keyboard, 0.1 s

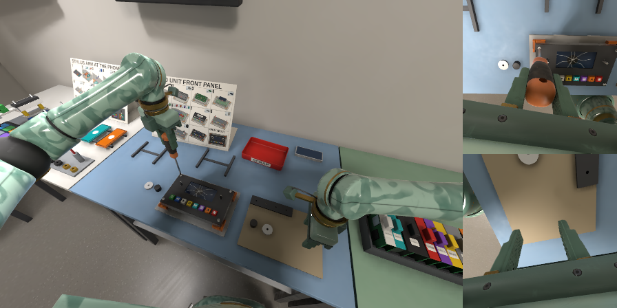R 209 476 157, 0 100 -1, 35 1 94, 52. L -198 356 391, 0 100 0, 84 0 -54, 31. Base. Camera 573, 0 72 69, 100 0 0

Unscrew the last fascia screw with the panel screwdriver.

L> f2 w1 e6 x31
